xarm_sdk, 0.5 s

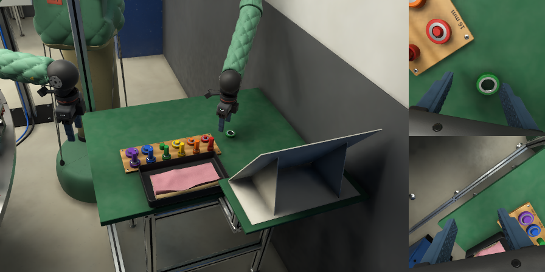R 776 136 1012, 0 0 -100, -99 12 0, 59. L 527 674 853, 0 0 -100, -88 48 0, 67. Base. Camera 1693 438 1771, -76 10 -64, 7 99 7
right.set_servo_cartesian([775.9, 136.2, 1011.6, -179.9, 0.2, -96.7])
right.set_gripper_position(458)
left.set_servo_cartesian([527.5, 674.0, 853.0, -179.9, 0.2, -118.8])
left.set_gripper_position(519)
base.move(0.0, 0.0, 0.0)

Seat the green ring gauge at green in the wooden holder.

right.set_servo_cartesian([775.8, 136.2, 1011.7, -179.9, 0.2, -96.7])
left.set_servo_cartesian([517.0, 706.4, 835.8, -179.9, 0.3, -118.8])
